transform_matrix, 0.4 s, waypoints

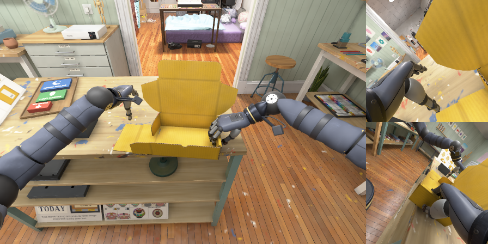R 544 -141 27, -3 25 -97, -2 97 25, 3, tips 17 44 122, 20 63 124, 4 62 124, -13 60 121, -28 80 110. L 720 198 75, 36 -5 -93, -93 9 -36, 96, tips 15 12 123, 21 -103 125, 4 -106 125, -12 -106 121, -27 -102 104. Base. Head -1 42. Camera 133 -1 503, 74 -1 -67, -2 -100 0
right matrix: -0.999 -0.020 -0.025 0.544 -0.025 0.967 0.253 -0.141 0.019 0.254 -0.967 0.027; gripper: 0.003; thumb: 0.017 0.044 0.122; index: 0.020 0.063 0.124; middle: 0.004 0.062 0.124; ring: -0.013 0.060 0.121; little: -0.028 0.080 0.110
left matrix: -0.105 -0.927 0.359 0.720 -0.994 0.094 -0.048 0.198 0.010 -0.362 -0.932 0.075; gripper: 0.096; thumb: 0.015 0.012 0.123; index: 0.021 -0.103 0.125; middle: 0.004 -0.106 0.125; ring: -0.012 -0.106 0.121; little: -0.027 -0.102 0.104
base: 0.000 0.000 0.000
head: -0.019 0.731

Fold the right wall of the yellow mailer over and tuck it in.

right matrix: -0.999 -0.019 -0.028 0.544 -0.026 0.967 0.255 -0.141 0.022 0.256 -0.966 0.024; gripper: 0.001; thumb: 0.018 0.073 0.106; index: 0.020 0.037 0.112; middle: 0.004 0.055 0.121; ring: -0.012 0.056 0.119
left matrix: -0.102 -0.924 0.369 0.742 -0.995 0.092 -0.045 0.195 0.007 -0.371 -0.928 0.038; index: 0.021 -0.106 0.124; middle: 0.004 -0.106 0.126; ring: -0.012 -0.107 0.121; little: -0.028 -0.104 0.103
